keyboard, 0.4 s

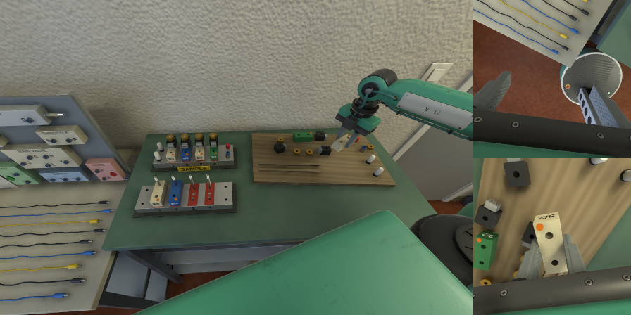R 383 452 474, 1 100 -1, 53 -1 -85, 29. L -534 271 78, 0 100 0, 94 0 34, 110. Base. Head -20 49. Camera 562, 0 75 66, 100 0 0

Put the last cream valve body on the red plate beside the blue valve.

R> a103 r24 s34 i1 e25 l1 x10
